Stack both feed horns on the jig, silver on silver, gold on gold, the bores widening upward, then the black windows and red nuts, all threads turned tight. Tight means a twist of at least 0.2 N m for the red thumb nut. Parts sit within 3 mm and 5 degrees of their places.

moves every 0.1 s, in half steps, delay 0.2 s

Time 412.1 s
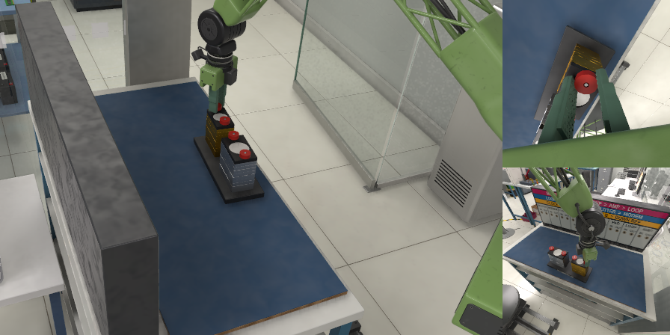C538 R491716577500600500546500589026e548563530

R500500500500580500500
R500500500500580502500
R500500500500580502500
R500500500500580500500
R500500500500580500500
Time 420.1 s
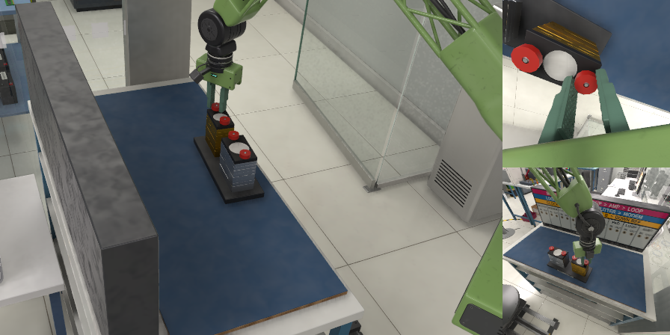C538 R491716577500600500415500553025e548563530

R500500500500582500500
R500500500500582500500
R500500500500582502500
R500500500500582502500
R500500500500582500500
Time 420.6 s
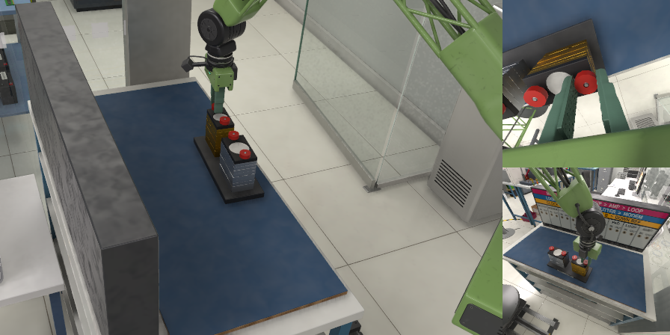C538 R491716577500600500476500597025e548563530

R500500500500582500500
R500500500500584500500
R500500500500584500500
R500500500500582500500
R500500500500582500500
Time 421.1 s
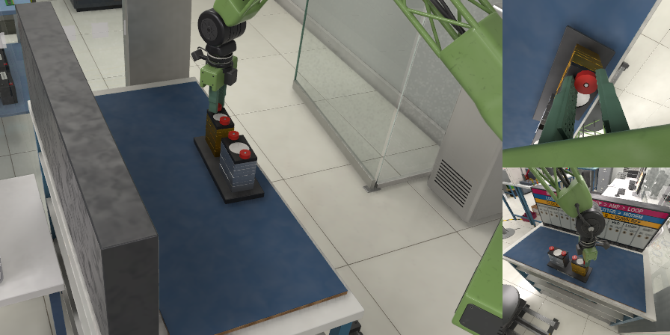C538 R491716577500600500545500589025e548563530

R500500500500582500500
R500500500500582500500
R500500500500582502500
R500500500500584502500
R500500500500584500500
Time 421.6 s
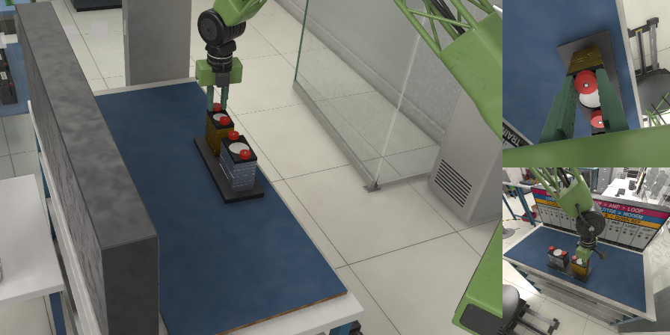C538 R491716577500600500594500533025e548564530

R500500500500582500500
R500500500500582500500
R500500500500584500500
R500500500500584500500
R500500500500582502500
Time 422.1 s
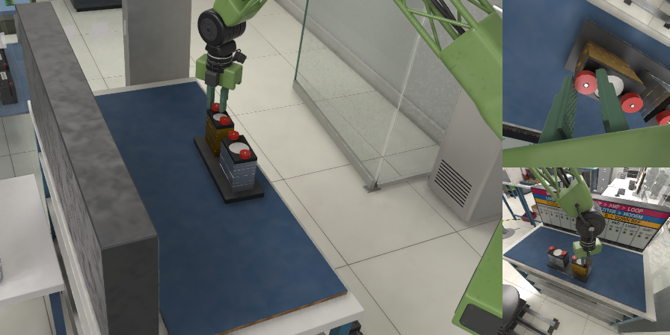C538 R491716577500600500587500450025e548564530

R500500500500582502500
R500500500500584500500
R500500500500584500500
R500500500500582500500
R500500500500582500500
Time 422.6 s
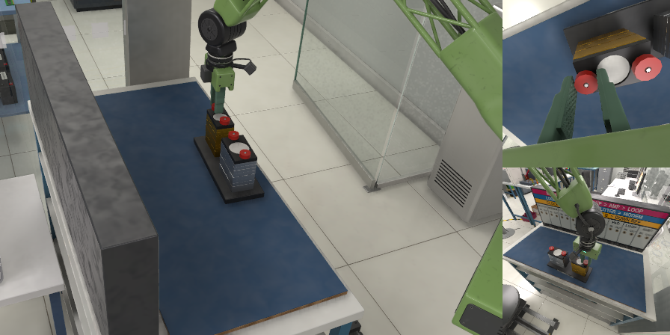C538 R491716577500600500527500404026e548563531

R500498500500560500500
R500500500500528500500
hold
hold
R500500500500530500500
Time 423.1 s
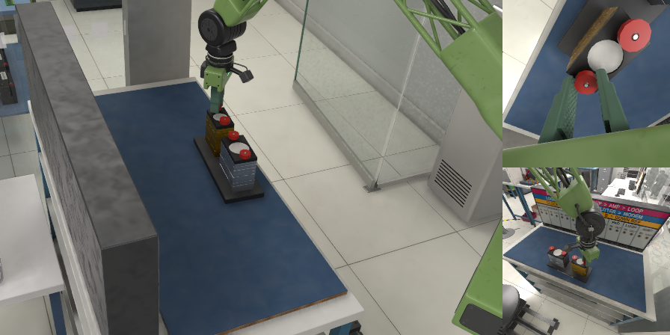C538 R491716577500600500477500403026e548563531

R500500500500554500500
R500500500500540500500
R500500500500516500500
hold
hold
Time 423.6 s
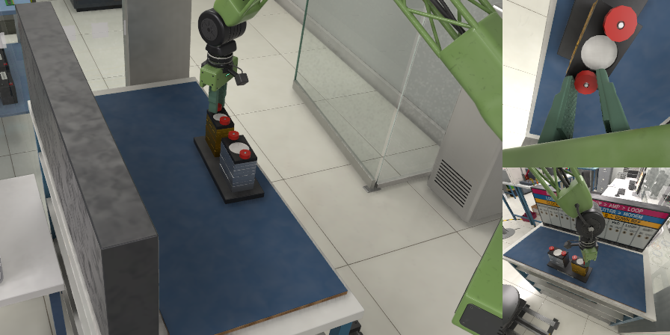C538 R491716577500600500452500412026e548563531

R500500500500500500510
hold
hold
hold
R500496500
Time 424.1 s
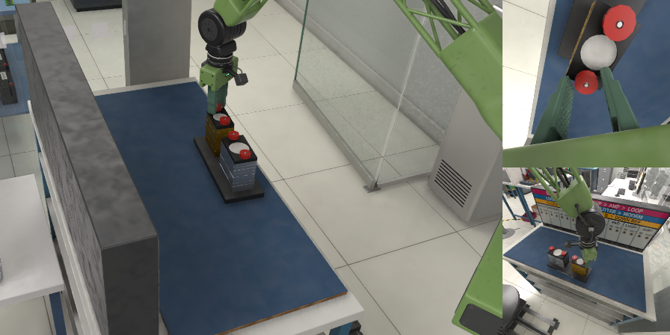C538 R491716577500600500452500412036e548563531

R500476500
R502452498
R509426491
R517414485
R528414476
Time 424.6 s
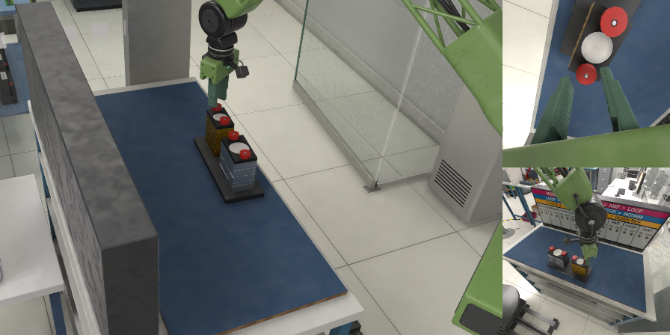C538 R491709577500600500452500412036e550560529

R538424471
R536442471
R526458478
R513480489
hold
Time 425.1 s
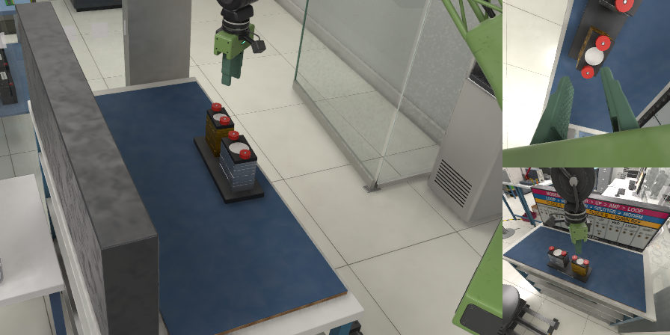C538 R499689570500600500452500412036e561543520

R502502500
hold
R500500500
hold
hold
